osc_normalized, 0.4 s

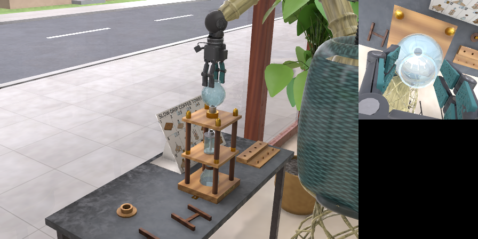R 582 -90 484, 0 0 -100, -7 -100 0, 68. Base. Camera -118 1305 919, 49 -79 -36, -85 -53 1

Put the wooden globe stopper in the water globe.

[-0.003, -0.006, 0.079, 0.000, 0.000, 0.000, -0.34, 0.000, 0.000, 0.000]
